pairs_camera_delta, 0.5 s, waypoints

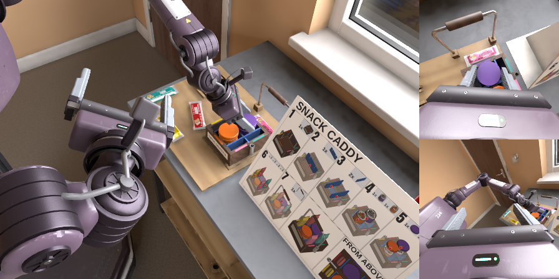R -121 -69 546, -7 -67 74, 90 27 33, 110. L 106 -57 1056, 58 46 67, 10 78 -62, 55. Base. Camera 894, 0 -62 -79

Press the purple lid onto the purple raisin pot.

R: position x=+1 y=+0 z=+0 | L: position x=-1 y=+4 z=+4 rotation rx=+0.0 ry=-0.1 rz=+0.3 grip=-10 | base forward=+0 left=+0 turn_left=+0.0
